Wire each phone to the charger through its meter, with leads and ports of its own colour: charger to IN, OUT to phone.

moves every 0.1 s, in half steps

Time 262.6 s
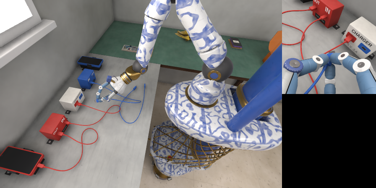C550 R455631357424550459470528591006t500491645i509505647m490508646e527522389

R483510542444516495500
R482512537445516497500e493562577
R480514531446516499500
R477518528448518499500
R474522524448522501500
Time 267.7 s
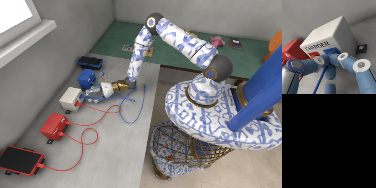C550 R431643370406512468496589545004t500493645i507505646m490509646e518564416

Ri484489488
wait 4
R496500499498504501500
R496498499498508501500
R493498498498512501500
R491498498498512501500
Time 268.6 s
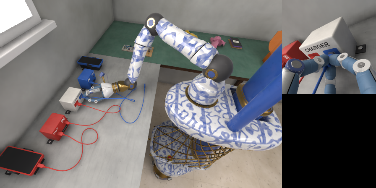C550 R431643370405512472498590544003t500493645i507505645m490509645e518565415

R489500499498510501500
R487500500498508501500
R486498502
R484498503
R482498503
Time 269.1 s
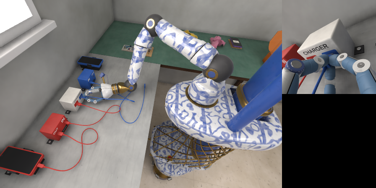C550 R430643370403512477500590543003t500493645i506504645m490508645e517566415

R482500503
hold
hold
R485498500
hold
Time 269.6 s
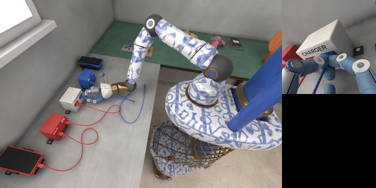C550 R429643371403512477501590543002t500493645i505504644m490508645e517566415

hold
R485498500502502501500
R486498502504502501500
R484498503504500499500
R485498504504500499500
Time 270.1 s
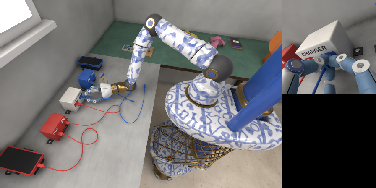C550 R429643371403512478501589545002t500493645i504503644m489508645e517565414

R485500504
R485500504499502502500
R484498503497502503500
R484498503494502502500
hold
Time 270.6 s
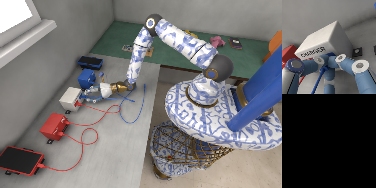C550 R429643371403512477501590544001t500493645i503503643m489508645e517565415

hold
Rt500508496i501499502m503497502
Rt500520486i503499503
Ri503498504
Rt500516488i503498502m506492498
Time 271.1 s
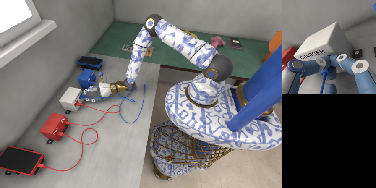C550 R427643372403512478501590543002t500497643i505504645m487512649e517566415

Rt500513491i499497499
Rt500516488m503495499
Rm503496500
Ri498496498
Rt500515489m503495500
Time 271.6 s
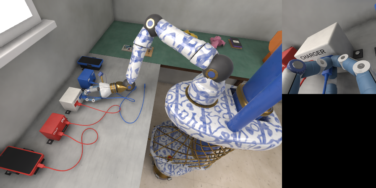C550 R427642371403512478501590543004t500499641i505507646m487514650e517566415

Rm503496500
hold
Rm503496500
Rt500492504i505499501m504493494
Rt500481505i510503501m499495493
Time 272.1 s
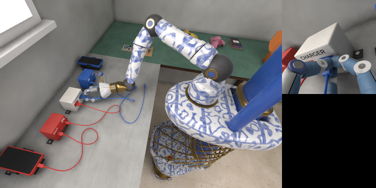C550 R427643371403512478501590543004t500499641i505508645m488514651e517566415

R496500501t500482505i510503502m498495492
R500496500t500486503i512503503m496496494
Rt500496501i513503503m496496496
R500494500i513502503m497496498
Rt500501500i513502504m498496500
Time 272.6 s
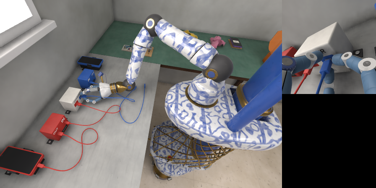C550 R428642371403512478501590543020t500481646i511509644m483509643e517565415

R498494501t500501500i512502504m499497501
Ri512502504m500497501
Ri512502504m501497501
Ri512502505m501496501
Ri512502505m502496501
Ri512503505m502497501
Ri513503505
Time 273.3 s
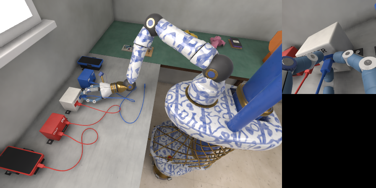C550 R428642371403512478501590543021t500482646i514508645m483509646e517565415

R496502501501500502500
R500508500498500501500m502497500
R501508498489506499500i513504505
R501506496478512496500
R502504493471516494500m500501500
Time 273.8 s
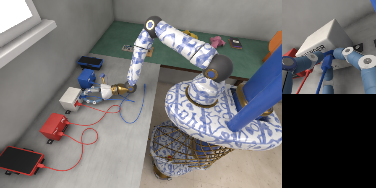C550 R429644370402511482504594534022t500482646i520506648m485507647e517568416

R502504493469516493500m500502500
R502504493469516494500i506506502m499502500
R504502493469516494500i503505501
R506502492469516494500i493501498e501516504
R506502492471514494500i490498497
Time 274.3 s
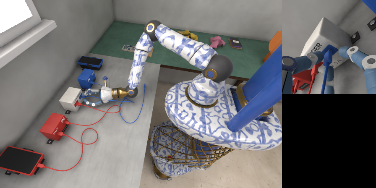C550 R430645369401513492513599506026t500482646i523512649m484509647e518573417

R503502495482510497500i491497497
hold
hold
hold
Rt500505500i495497500m505498500
R499500498
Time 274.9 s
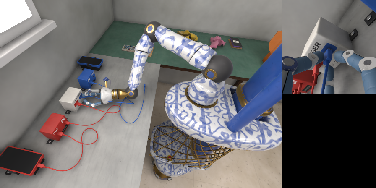C550 R430645368401514495514599500020t500482646i516509647m484509647e518574417

Rt500505500i495497500m505498500
Rt500505500i494497499m505497499
R498500501t500499500i499499499m505497500
R496500501m505497500
Rt500505497i493495496m505497497
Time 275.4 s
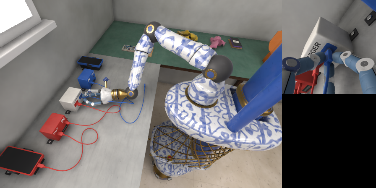C550 R430645368401514494514599500011t500485647i512508647m491506648e518575417

R494500502t500515493i483490490m513492490
R494500502t500518491i479488487m516490487
R494500502i484488490
R493500504501500498500t500518491i485486489m517488487
R491500505t500520489i484485487m519486484
